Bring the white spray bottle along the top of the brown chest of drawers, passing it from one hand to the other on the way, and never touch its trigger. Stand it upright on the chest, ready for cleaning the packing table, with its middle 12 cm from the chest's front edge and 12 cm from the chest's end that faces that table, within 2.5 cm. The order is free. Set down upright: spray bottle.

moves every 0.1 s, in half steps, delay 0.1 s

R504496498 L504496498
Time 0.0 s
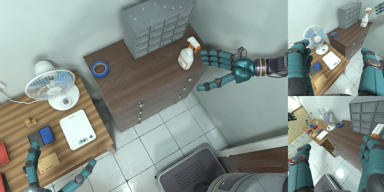C570 R589737369410543510526533591202t500381732i537616735m500616735r463616735e659593328 L430728259515541590597512479202t500620732i537383734m500383734r463383734e493611162

R511484503504500503500t500506500i500494500m500494500r500494500 L504496498
R522468511510500506500t500511500i500489500m500489500r500489500
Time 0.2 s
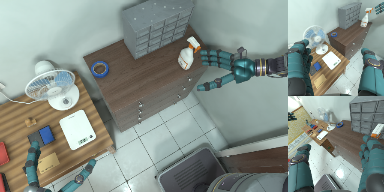C570 R589736369410543510526532591202t500382732i537615735m500615735r463615735e659593328 L430728259515541590597512479202t500620732i537383734m500383734r463383734e493611162

R544464525517504507500t500511500i500489500m500489500r500489500
R566474536521510502500t500509499i500489499m500489499r500489499
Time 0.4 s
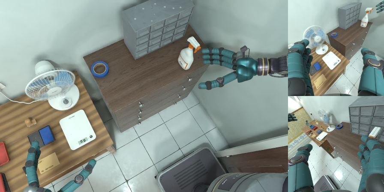C570 R593732372409540513526528593186t500391732i537606735m500606735r463606735e663591328 L430728259515541590597512479202t500620732i537383734m500383734r463383734e493611162

R575508540519518497500t500507499i500489499m500489499r500489499e522510511
R570548536513526491500t500506500i500489500m500489500r500489500e499528521
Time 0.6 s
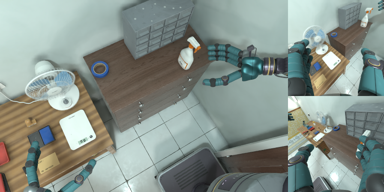C570 R598731375410539519529522593178t500394732i537600735m500600735r463600735e665591328 L430728259515541590597512479202t500620732i537383734m500383734r463383734e493611162

R554584526506530486500t500507500i500488500m500488500r500488500e476544528
R542602521502532481500t500508500i500487500m500487500r500487500
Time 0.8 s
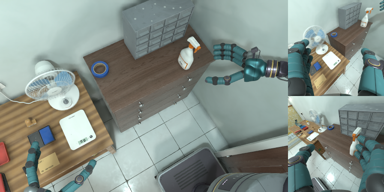C570 R605738379414541529538517591168t500398732i537594735m500594735r463594735e666593329 L430728259515541590597512479202t500620732i537383734m500383734r463383734e493611162

R531608516498532479500t500508500i500488500m500488500r500488500
R524610512498534479500t500509499i500488500m500488500r500488500
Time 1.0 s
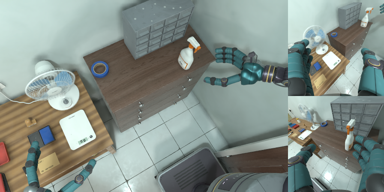C570 R609748382420546538548514586154t500403732i537585734m500585734r463585734e663598332 L430728259515541590597512479202t500620732i537383734m500383734r463383734e493611162

R514608509501536479500t500509499i500489500m500489500r500489500
R500608504506536481500t500510500i500495500m500495500r500495500e400582515
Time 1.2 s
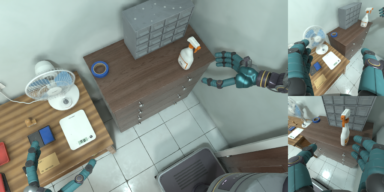C570 R611760384427551546559511580142t500408732i537578734m500578734r463578734e658603335 L430728259515541590597512479202t500620732i537383734m500383734r463383734e493611162

R485598506508534485500t500511500i500496500m500496500r500496500
R473586509511530490500t500512500
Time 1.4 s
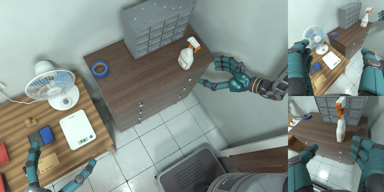C570 R611770385436554555568506573133t500413732i537575734m500575734r463575734e650611337 L430728259514542590597512479202t500620732i537383734m500383734r463383734e493611162

R469566518509520495500t500501500
R472550524505510497500t500507500i500494500m500494500r500494500
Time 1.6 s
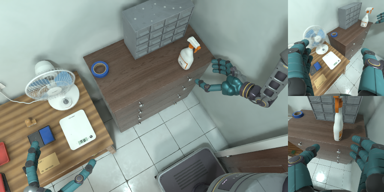C570 R608779387443553562574502567125t500420732i537573734m500573734r463573734e642621338 L430728259515542590597512479202t500620732i537383734m500383734r463383734e493611162

R481528521t500503500i500499500m500499500r500499500
Rt500507500i500498500m500498500r500498500 L504494500
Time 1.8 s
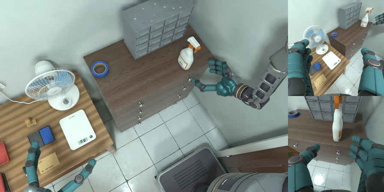C570 R605783390444552565576500565122t500421732i537571734m500571734r463571734e637627339 L430728259515541590597512479202t500620732i537383734m500383734r463383734e493611162

R500498500t500503500i500503500m500503500r500503500
Rm500502500r500502500
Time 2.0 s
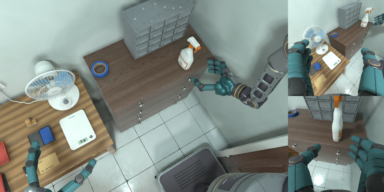C570 R605784390445552565576500565118t500424732i537571734m500571734r463571734e636629339 L430728260515541590597512479202t500620732i537383734m500383734r463383734e493610162

Ri500502500
hold
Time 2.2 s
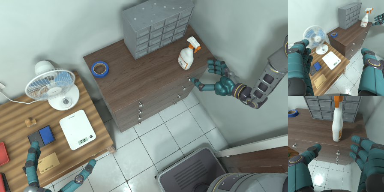C570 R604784390445553565576500565119t500424732i537572734m500572734r463572734e636628339 L430728259515541590597512479202t500620732i537383734m500383734r463383734e493611162

L504496500
R504496500
R506494499
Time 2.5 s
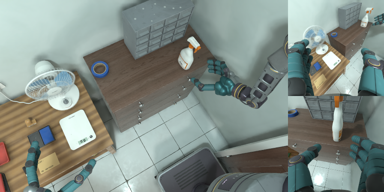C570 R604784390445553565576500565119t500424732i537572734m500572734r463572734e636628339 L430728259515541590597512479202t500620732i537383734m500383734r463383734e493611162

hold
hold
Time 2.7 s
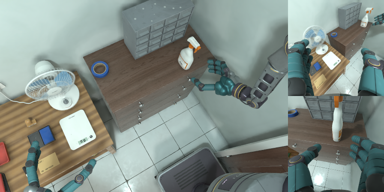C570 R605784390445553565576500565119t500424732i537572734m500572734r463572734e636628339 L430728259515541590597512479202t500620732i537383734m500383734r463383734e493611162

hold
R487506514500502500500t500503500i500496500m500496500r500496500
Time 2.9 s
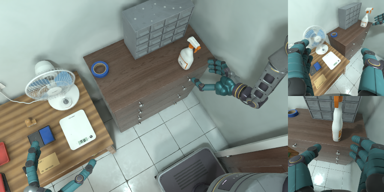C570 R605784390445553565576500565119t500424732i537572734m500572734r463572734e636628339 L430728259515541590597512479202t500620732i537383734m500383734r463383734e493611162

R470516529500504500500t500505500i500495500m500495500r500495500
R449526546500504500500t500505500i500495500m500495500r500495500
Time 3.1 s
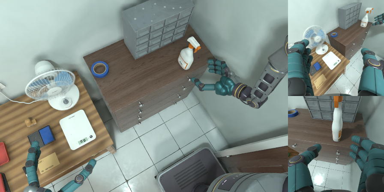C570 R603785392445553565576500564117t500426732i537571734m500571734r463571734e634629339 L430728259515541590597512479202t500620732i537383734m500383734r463383734e493611162

R444528558500504500500t500505500i500495500m500495500r500495500e486526503
R447526568500504500500t500505500i500495500m500495500r500495500e503526510
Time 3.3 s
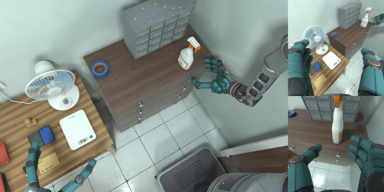C570 R597788397446553566577500564111t500429732i537568734m500568734r463568734e633632339 L430728259515541590597512479202t500620732i537383734m500383734r463383734e493611162

R456520572t500505500i500495500m500495500r500495500e514524513
R464516566t500505500i500495500m500495500r500495500e506520508
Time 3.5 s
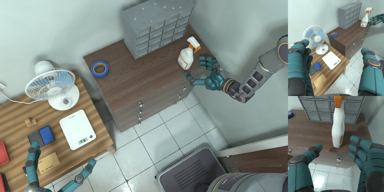C570 R592791404447552567578500562105t500431732i537565734m500565734r463565734e634635340 L430728260515541590597512479202t500620732i537383734m500383734r463383734e493611162

R469510558t500505500i500495500m500495500r500495500e497518504 L504494498
R475508544t500505500i500495500m500495500r500495500e495518503
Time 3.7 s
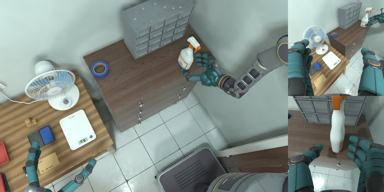C570 R589792410447552567578500562101t500433732i537563734m500563734r463563734e635636341 L430728259515541590597512479202t500620732i537383734m500383734r463383734e493610162

R482504534t500505500i500495500m500495500r500495500
R493502517t500505500i500495500m500495500r500495500
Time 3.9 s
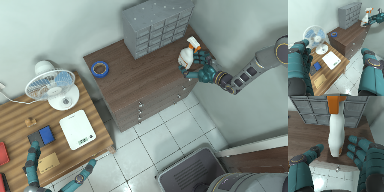C570 R585794415447552566578500563094t500437732i537559734m500559734r463559734e635638341 L430728259515541590597512479202t500620732i537383734m500383734r463383734e493610162

Rt500505500i500495500m500495500r500495500
R504498498t500505500i500495500m500495500r500495500
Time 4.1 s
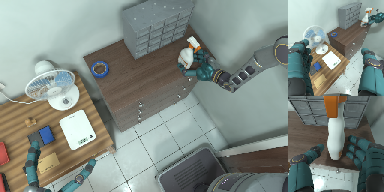C570 R584794417447553566578500563088t500439732i537556734m500556734r463556734e634638341 L430728260515541590597512479202t500620732i537383734m500383734r463383734e493610162

Rt500505500i500495500m500495500r500495500
Rt500505500i500495500m500495500r500495500
